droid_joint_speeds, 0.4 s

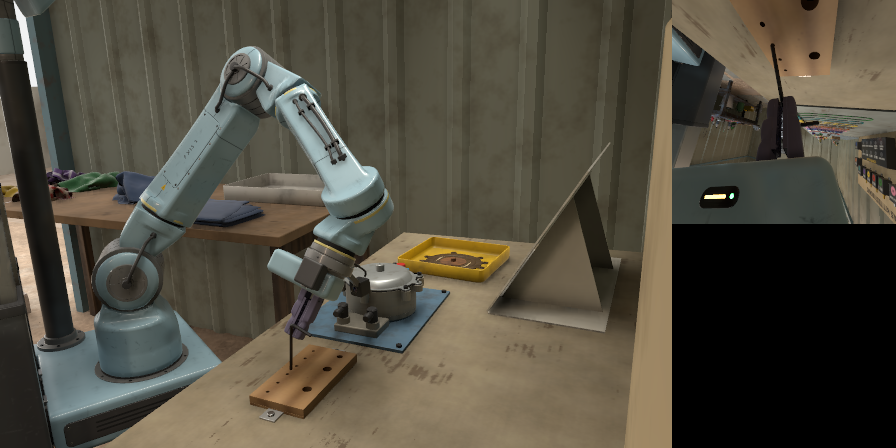R joints 16 35 -57 112 -21 71 62, 201 -377 91, -53 2 -85, 39 -88 -27, 3. Torso joints 389. Base. Camera -103 -985 405, 51 83 -24, 85 -53 -4

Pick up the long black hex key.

[0.04, 0.01, 0.02, 0.02, 0.02, -0.04, -0.02, 1.00, 0.000, 0.000, 0.000, 0.000]
